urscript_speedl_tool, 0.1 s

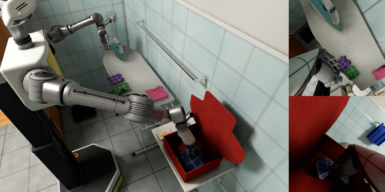R 202 934 500, 8 97 -23, 33 -24 -91, 0, tips 17 39 136, 25 53 135, 7 53 137, -11 51 131. L -327 738 1343, 36 38 -86, 15 -93 -34, 22, tips 15 -31 134, 25 -69 136, 7 -70 135, -11 -70 131. Base. Camera 999, -4 70 71, 100 6 0

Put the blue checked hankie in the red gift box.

speedl(in_tool([-0.008, -0.049, 0.034, 0.28, 0.01, -0.11]), a=5) # right
rq_move(255) # right
set_thumb([0.000, 0.000, 0.000]) # right
set_index([0.000, 0.000, 0.000]) # right
set_middle([0.000, 0.000, 0.000]) # right
set_ring([0.000, 0.000, 0.000]) # right
speedl(in_tool([0.000, 0.000, 0.000, 0.00, 0.00, 0.00]), a=5) # left
rq_move(201) # left
set_thumb([0.000, 0.000, 0.000]) # left
set_index([0.000, 0.000, 0.000]) # left
set_middle([0.000, 0.000, 0.000]) # left
set_ring([0.000, 0.000, 0.000]) # left
set_base([0.000, 0.000, 0.00])
